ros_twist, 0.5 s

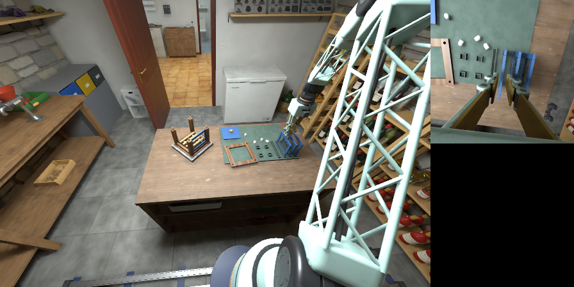R 756 -368 1033, 0 1 -100, 1 -100 -1, 21. Base. Head -5 47. Camera 60 204 1707, 68 -6 -73, -8 -100 0

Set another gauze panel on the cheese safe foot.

twist: {linear: {x: 0.002, y: 0.001, z: -0.084}, angular: {x: 0.00, y: 0.00, z: 0.00}}
gripper: {position: 0.021}
cmd_vel: {linear: {x: 0.000, y: 0.000}, angular: {z: 0.000}}
head: {pan: 0.00, tilt: 0.00}
